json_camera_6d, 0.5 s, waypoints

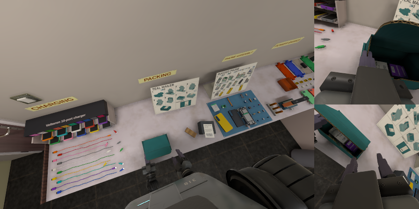R 128 344 712, -31 -35 89, 39 -90 -21, 56. L -85 390 813, -29 -78 55, 95 -29 9, 2. Base. Head -20 69. Camera 1847, 0 -36 -93
{"right": {"position": [0.128, 0.344, 0.712], "rotation": [-0.868, -0.279, -0.411, 0.390, -0.896, -0.214], "gripper": 0.056}, "left": {"position": [-0.085, 0.390, 0.813], "rotation": [-0.094, -0.551, -0.829, 0.951, -0.295, 0.089], "gripper": 0.002}, "base": [0.000, 0.000, 0.000], "head": [-0.350, 1.200]}

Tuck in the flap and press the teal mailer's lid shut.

{"right": {"position": [0.093, 0.317, 0.691], "rotation": [-0.970, 0.027, -0.240, 0.034, -0.969, -0.243], "gripper": 0.056}, "left": {"position": [-0.085, 0.390, 0.813], "rotation": [-0.098, -0.554, -0.827, 0.951, -0.296, 0.086], "gripper": 0.000}, "base": [0.000, 0.000, 0.000], "head": [-0.351, 1.200]}
